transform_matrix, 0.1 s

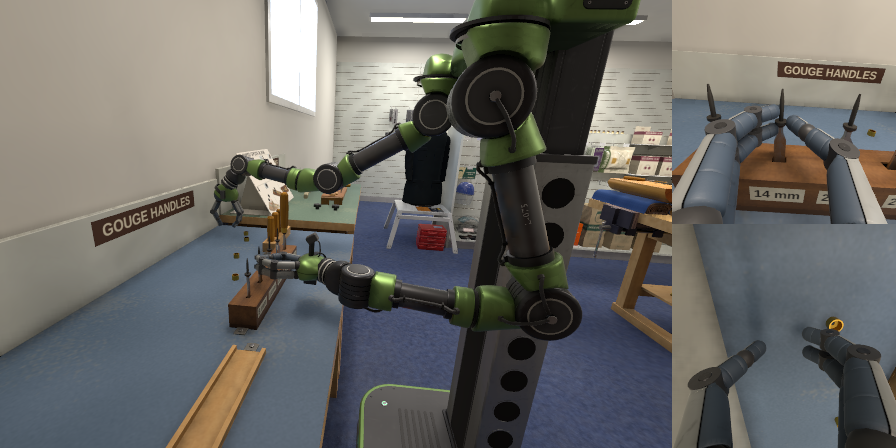R 799 -347 831, 1 0 -100, -100 -9 -1, 40, tips 0 -29 145, 12 28 147, -12 28 147. L 501 124 888, 100 2 6, 2 -100 -3, 7, tips 0 11 145, 12 -13 146, -12 -13 146. Base. Camera 272 802 1185, 8 -96 -28, -99 -10 4
right matrix: 0.090 -0.996 0.006 0.799 -0.996 -0.090 0.000 -0.347 0.000 -0.006 -1.000 0.831; gripper: 0.040; thumb: 0.000 -0.029 0.145; index: 0.012 0.028 0.147; middle: -0.012 0.028 0.147
left matrix: -0.061 0.022 0.998 0.501 -0.032 -0.999 0.020 0.124 0.998 -0.031 0.062 0.888; gripper: 0.007; thumb: 0.000 0.011 0.145; index: 0.012 -0.013 0.146; middle: -0.012 -0.013 0.146
base: 0.000 0.000 0.000

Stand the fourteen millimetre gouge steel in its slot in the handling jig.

right matrix: 0.090 -0.996 0.003 0.762 -0.996 -0.090 0.001 -0.355 0.000 -0.003 -1.000 0.835; thumb: 0.000 -0.029 0.146; index: 0.012 0.028 0.146
left matrix: -0.054 0.013 0.998 0.490 -0.026 -1.000 0.012 0.123 0.998 -0.026 0.054 0.888; gripper: 0.012; thumb: 0.000 0.014 0.145; index: 0.012 -0.017 0.146; middle: -0.012 -0.016 0.146
